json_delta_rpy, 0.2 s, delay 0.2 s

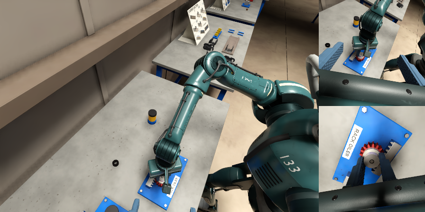R 412 64 74, -1 2 -100, 89 45 0, 29. L 396 224 326, 3 -90 -44, -99 -8 9, 110. Base. Camera 419 304 736, 10 -67 -74, -97 -23 7

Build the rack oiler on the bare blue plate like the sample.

{"right": {"rotation": {"roll": 0.2, "pitch": -0.1, "yaw": 0.0}, "grip": 0.21}}
